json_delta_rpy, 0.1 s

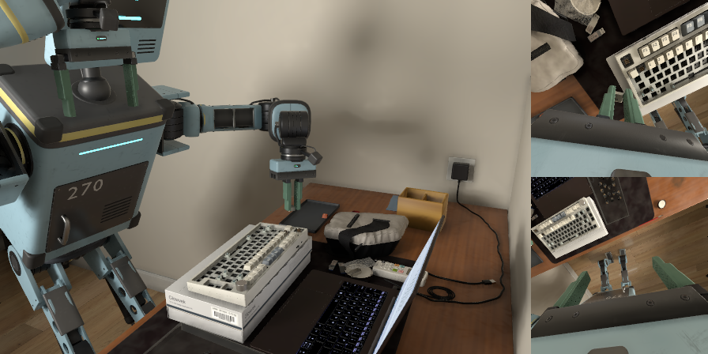R 400 -149 1216, 1 0 -100, 0 -100 0, 110. L 487 297 901, 6 -12 -99, -50 -86 8, 16. Base. Camera 1073 -561 1319, -59 75 -31, 79 61 -2

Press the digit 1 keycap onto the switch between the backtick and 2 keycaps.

{"left": {"position": {"x": 4.2, "y": -15.0, "z": -0.1}, "rotation": {"roll": -0.9, "pitch": -2.1, "yaw": -8.7}, "grip": 0.12}}
